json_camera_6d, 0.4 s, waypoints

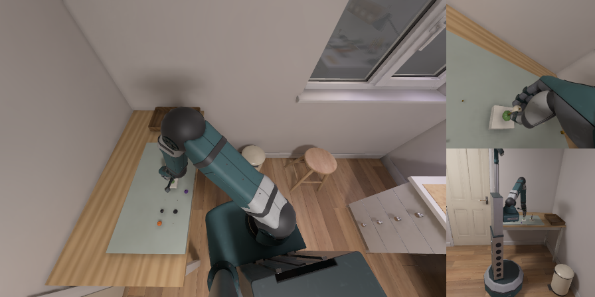R -300 169 839, 0 56 83, -85 -43 29, 10, tips 15 34 124, 24 58 126, 6 59 125. Base. Camera 891, 0 -56 -83
{"arm": {"position": [-0.300, 0.169, 0.839], "rotation": [-0.519, 0.706, -0.482, -0.855, -0.428, 0.293], "gripper": 0.010, "thumb": [0.015, 0.034, 0.124], "index": [0.024, 0.058, 0.126], "middle": [0.006, 0.059, 0.125]}, "base": [0.000, 0.000, 0.000]}

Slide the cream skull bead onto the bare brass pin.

{"arm": {"position": [-0.300, 0.182, 0.858], "rotation": [-0.519, 0.706, -0.482, -0.855, -0.429, 0.293], "gripper": 0.000, "thumb": [0.016, 0.044, 0.121], "index": [0.023, 0.052, 0.124], "middle": [0.006, 0.055, 0.124]}, "base": [0.000, 0.000, 0.000]}
